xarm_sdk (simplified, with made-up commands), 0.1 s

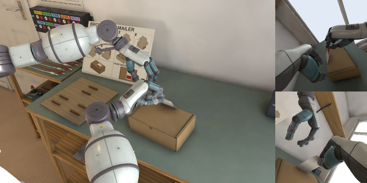R 667 -165 167, 69 -49 -54, 53 -16 83, 0, tips 22 48 153, 25 65 155, 9 54 83. L 733 -52 165, 4 -18 -98, -16 97 -18, 31, tips 22 -32 154, 30 -84 154, 6 -84 155. Base. Camera 56 -500 710, 66 47 -59, 54 -84 -6
right.set_servo_cartesian([666.8, -165.4, 167.5, 122.8, 8.5, 59.8])
right.set_gripper_position(0)
right.move_thumb(21.6, 48.4, 153.2)
right.move_index(24.9, 65.1, 155.2)
right.move_middle(8.6, 54.5, 83.1)
left.set_servo_cartesian([733.1, -52.0, 165.4, -169.5, 0.6, -170.3])
left.set_gripper_position(223)
left.move_thumb(21.8, -32.0, 153.6)
left.move_index(29.7, -83.5, 154.5)
left.move_middle(5.9, -83.6, 154.7)
base.move(0.0, 0.0, 0.0)

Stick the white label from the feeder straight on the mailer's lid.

right.set_servo_cartesian([654.0, -164.4, 155.2, 122.8, 8.5, 59.7])
right.set_gripper_position(1)
right.move_thumb(22.8, 52.4, 152.2)
right.move_index(25.8, 61.9, 154.0)
right.move_middle(8.6, 54.5, 83.2)
left.set_servo_cartesian([732.9, -52.0, 164.8, -169.6, 0.6, -170.3])
left.set_gripper_position(222)
left.move_thumb(21.5, -31.6, 153.3)
left.move_index(29.7, -83.3, 154.4)
left.move_middle(5.9, -84.1, 154.5)
base.move(0.0, 0.1, 0.0)
